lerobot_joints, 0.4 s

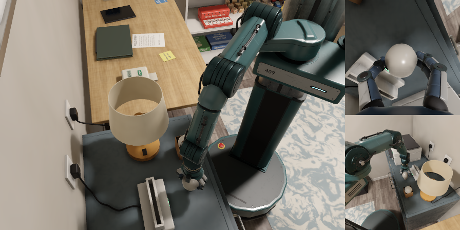R joints 58 -56 90 63 1 28 -100, 513 -133 855, -4 1 -100, -12 99 1, 56, tips 0 -39 123, 10 32 123, -10 32 123. Torso joints 893. Camera 910 24 1765, -54 -32 -78, -51 86 0
{"j1.pos": 58.2, "j2.pos": -55.7, "j3.pos": 89.9, "j4.pos": 63.4, "j5.pos": 0.7, "j6.pos": 27.9, "j7.pos": -100.2, "grip.pos": 53, "thumb_x.pos": 0.0, "thumb_y.pos": -38.8, "thumb_z.pos": 122.5, "index_x.pos": 9.7, "index_y.pos": 32.0, "index_z.pos": 123.4, "middle_x.pos": -9.7, "middle_y.pos": 31.6, "middle_z.pos": 123.4, "t1.pos": 893.1}

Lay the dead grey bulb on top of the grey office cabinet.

{"j1.pos": 56.8, "j2.pos": -54.1, "j3.pos": 92.2, "j4.pos": 61.4, "j5.pos": 0.5, "j6.pos": 27.3, "j7.pos": -100.4, "grip.pos": 38, "thumb_x.pos": 0.0, "thumb_y.pos": -34.6, "thumb_z.pos": 122.5, "index_x.pos": 9.7, "index_y.pos": 28.7, "index_z.pos": 123.2, "middle_x.pos": -9.7, "middle_y.pos": 28.4, "middle_z.pos": 123.2, "t1.pos": 893.0}
